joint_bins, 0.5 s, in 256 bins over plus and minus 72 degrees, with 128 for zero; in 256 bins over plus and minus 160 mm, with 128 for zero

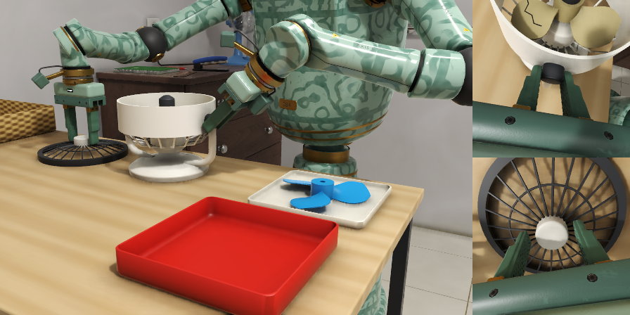R joints 68 22 -53 68 94 -119 54, 585 -198 791, 0 0 -100, 34 -94 0, 56. L joints 40 50 -41 120 90 -70 1, 461 130 859, 29 -65 -70, -92 -40 -1, 25. Torso joints 249. Base. Camera 969 819 1031, -61 -75 -27, -78 63 0

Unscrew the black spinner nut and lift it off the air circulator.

148 130 116 143 162 107 191 118 128 128 128 128 128 128 128 35 128 128 128 128
